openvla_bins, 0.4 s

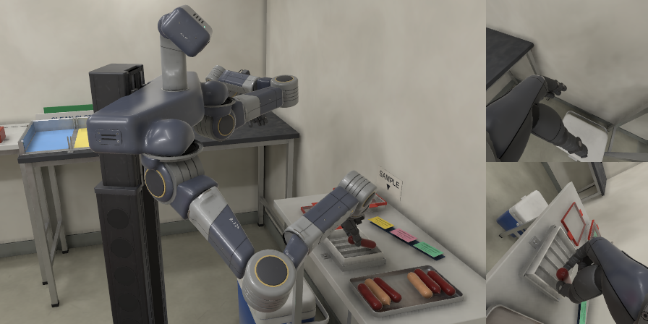R 288 198 1190, 39 82 42, -25 -34 91, 10, tips 15 29 124, 15 62 126, 7 45 63, -10 43 56, -22 42 51. L 57 -152 1777, 41 91 -4, -50 19 -84, 96, tips 15 12 123, 21 -106 124, 4 -106 125, -13 -107 122, -28 -104 102. Base. Camera 694, -1 -93 -36

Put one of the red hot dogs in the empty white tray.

129 135 131 124 136 130 0 128 128 128 128 128 128 128 128 128 128 128 128 128 128 128 128 128 128 128 128 128 255 128 128 128 128 128 128 128 128 128 128 128 128 128 128 128 128 128 128
